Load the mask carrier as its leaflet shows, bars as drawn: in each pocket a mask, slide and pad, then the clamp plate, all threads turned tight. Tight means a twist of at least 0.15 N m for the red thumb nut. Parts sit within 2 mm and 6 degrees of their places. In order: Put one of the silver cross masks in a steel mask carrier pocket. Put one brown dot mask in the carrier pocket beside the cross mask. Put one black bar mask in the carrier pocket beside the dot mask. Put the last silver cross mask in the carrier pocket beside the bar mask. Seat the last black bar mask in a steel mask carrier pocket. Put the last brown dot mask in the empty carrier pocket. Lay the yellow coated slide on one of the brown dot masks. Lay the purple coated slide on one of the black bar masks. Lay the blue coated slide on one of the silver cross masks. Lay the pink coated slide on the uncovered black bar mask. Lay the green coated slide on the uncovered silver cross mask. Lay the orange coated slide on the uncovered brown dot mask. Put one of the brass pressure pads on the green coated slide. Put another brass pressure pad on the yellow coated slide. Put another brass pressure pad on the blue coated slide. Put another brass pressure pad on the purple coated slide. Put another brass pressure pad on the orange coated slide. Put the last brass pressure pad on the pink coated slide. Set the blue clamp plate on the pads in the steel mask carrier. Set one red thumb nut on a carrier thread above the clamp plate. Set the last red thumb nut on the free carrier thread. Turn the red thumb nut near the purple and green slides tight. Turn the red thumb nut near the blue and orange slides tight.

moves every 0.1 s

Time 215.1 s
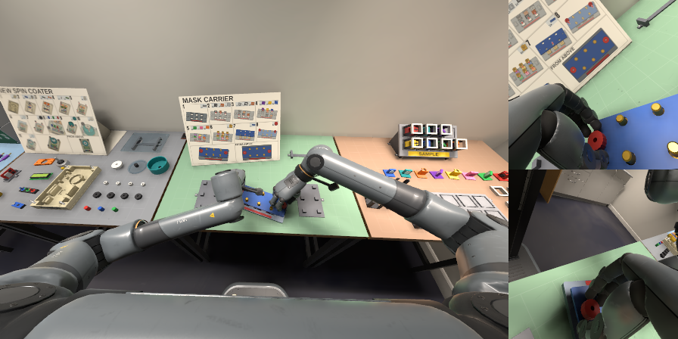C552 R531643323500600500409500458029t517524623i526569625m506569625r487540567e612584273 L489642338500600500498500400028t517476623i525432625m506431625r487460566e408603271

R499500500500501499500t500503500i500496500m500495500 L500501499500501501500t500496500m500505500
R500500500500517499500t500503500m500497500 L500500500500517501500t501500500m500501500
R501500499500528500500i500499500 L499500500500528500500t501493498i500505498m500503498r500500499
R500500499500535500500t500501500i500498499 L499500499500535500500t501486496i499508497m500506497r500500497
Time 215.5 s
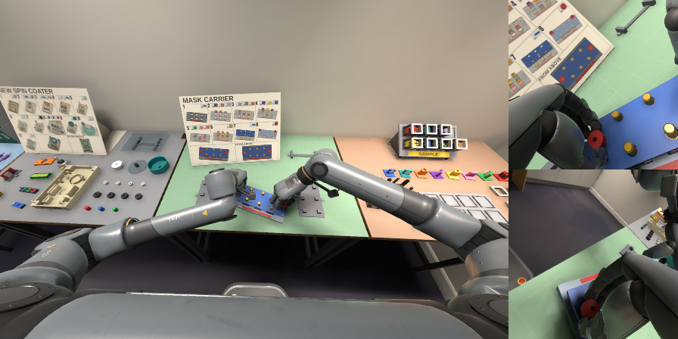C552 R531643323501600500401501484022t517527623i525567625m506566625r487540567e615584269 L489642338499600500473500404020t518471623i525434625m506435624r487460566e404600271

R500500499500539500500t500505499i500496499m500496499r500500498 L499499499500539500500t501484495i499509497m500507497
R500500499500541500500t501511497i499493498m500493497r500500497 L499499500499541500500t501485495i499510497m500507497r500500497
R500500499500541500500t501514496i499492498m500492497 L499499500499541500500t501485496i499512497m500508498r500500497
R500500499501541500500t501511497r500500497e497523466 L499499501500541499500t501486496
